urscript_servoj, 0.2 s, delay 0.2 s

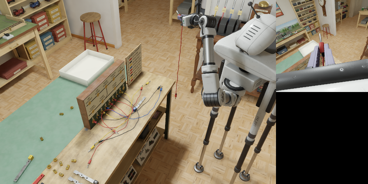R joints -15 119 26 96 61 65 -19, 382 -344 1586, -17 -95 -25, -98 17 1, 14. Torso joints 676. Base. Camera 1316 556 2157, -43 -62 -66, -81 59 -3
servoj([-0.2649, 2.0785, 0.4528, 1.6749, 1.0624, 1.1415, -0.3337])
rq_move(224)
set_torso([0.676])
set_base([0.000, 0.000, 0.0000])

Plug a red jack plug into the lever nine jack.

rq_move(255)
